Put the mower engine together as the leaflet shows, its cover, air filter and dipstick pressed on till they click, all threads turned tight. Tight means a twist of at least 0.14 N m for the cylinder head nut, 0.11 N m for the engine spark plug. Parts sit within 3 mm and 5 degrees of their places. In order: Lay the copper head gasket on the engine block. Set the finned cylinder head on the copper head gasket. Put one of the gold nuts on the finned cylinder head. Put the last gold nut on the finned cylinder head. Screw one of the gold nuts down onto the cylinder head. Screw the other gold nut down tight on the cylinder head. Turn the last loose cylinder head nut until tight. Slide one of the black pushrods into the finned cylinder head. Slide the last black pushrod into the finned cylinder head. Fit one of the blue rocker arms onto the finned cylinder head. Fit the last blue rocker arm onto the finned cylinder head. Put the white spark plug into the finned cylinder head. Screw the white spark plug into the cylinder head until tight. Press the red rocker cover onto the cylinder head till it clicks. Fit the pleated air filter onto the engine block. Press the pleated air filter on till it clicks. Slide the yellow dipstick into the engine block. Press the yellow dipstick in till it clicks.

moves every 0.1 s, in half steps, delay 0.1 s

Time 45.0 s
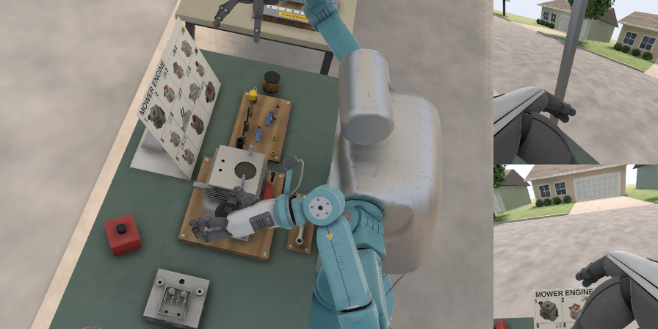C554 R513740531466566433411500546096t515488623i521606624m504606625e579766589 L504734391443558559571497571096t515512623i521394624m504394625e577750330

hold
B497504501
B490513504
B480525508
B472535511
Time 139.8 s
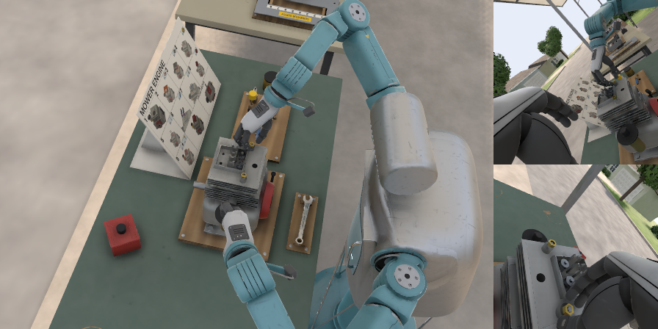C554 R528788476500600500418500443022t515528624i521565625m504565625e589742549 L514761391492594533521534408082t515502625i521404626m504404625e558766310

R500504502500396498500
R500502502502390499500
R500500500502388500500
R500502500500388500500e427514442
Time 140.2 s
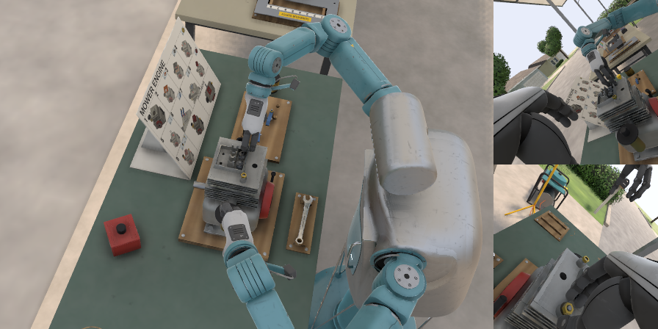C554 R528788476500600501481501402022t515528624i521565625m504565625e579756548 L513761391492594533521534408082t515502625i521404626m504404625e558766310

R498504500500386500500
R498504500502386500500e431494420
R498502500502394500500
R498500500504406501500e454486425
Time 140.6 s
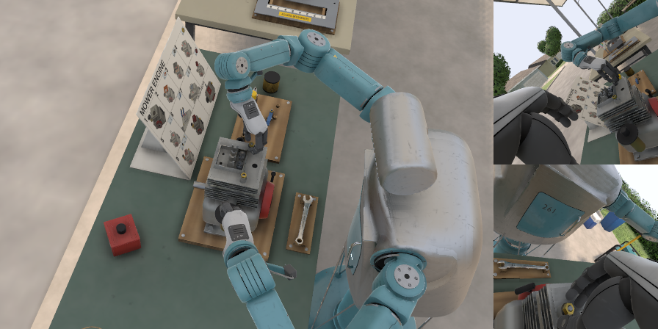C554 R527788476500600499561499421022t515528624i521565625m504565625e564758534 L513761391492594533521534408082t515502625i521404626m504404625e558766310

R500504500504412501500e472456434
R500502500504422501500e490426440
R498500501502434500500e501416443 Le500500500
R498500501500456500500e506440458
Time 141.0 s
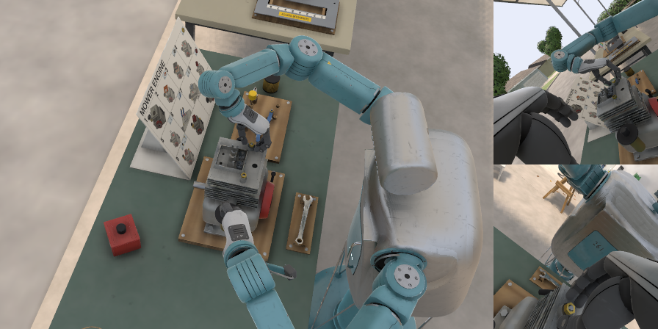C554 R527789476500600500597500474022t515528624i521565625m504565625e557750520 L514761391492594533521534408082t515502625i521404626m504404625e558766310

hold
hold
hold
R502498500
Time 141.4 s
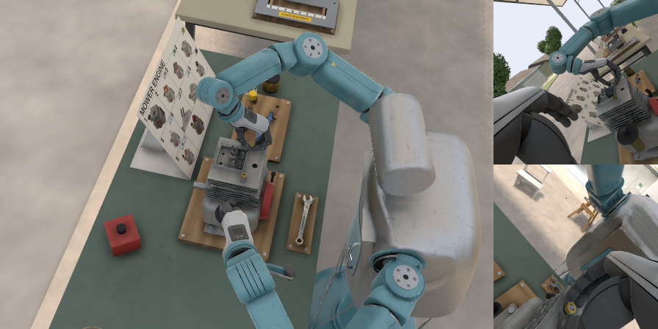C554 R527789476500600500600500494022t515528624i521565625m504565625e558742514 L513761391492594533521534408082t515502625i521404626m504404625e557767310

hold
Rt500503500i500496500m500496500
Rt500505500i500495500m500495500
R500500498i500494500m500495500
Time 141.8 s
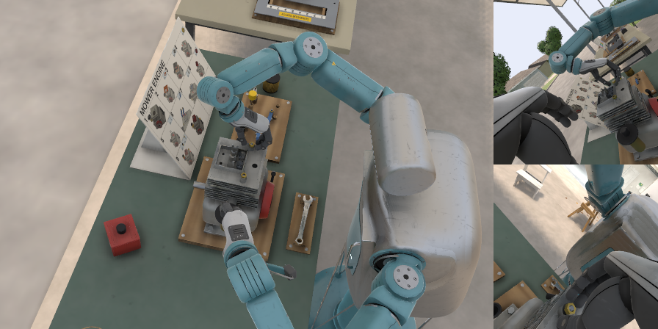C554 R527788477500600500600500493020t515529624i521564626m504565625e558742515 L513761391492594533521534408082t515502625i521404626m504404625e557767310

R500500498500502500500t500504500i500494500m500495500
R500500498500506500500t500504500i500494500m500495500
R500500500500510500500t500504500i500499500m500495500
R500500500500520500500t500499500
